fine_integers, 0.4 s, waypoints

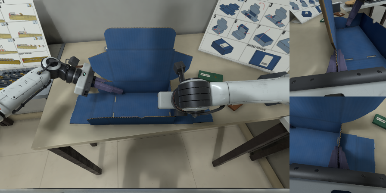R 447 -103 832, 49 0 -87, 1 -100 0, 3. L 524 106 820, 1 -87 -50, -100 -1 0, 3. Base. Head 0 54. Camera 141 0 1297, 59 0 -81, 0 -100 0
44681,-10305,83177,-30358,-143,-8011,295,52432,10638,81978,15899,-15735,9183,287,0,0,0,-12,9410

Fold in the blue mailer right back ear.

45193,-10421,81398,-30869,-101,-5800,448,52315,10629,81536,15916,-15658,8977,0,10,3,4,-16,9413
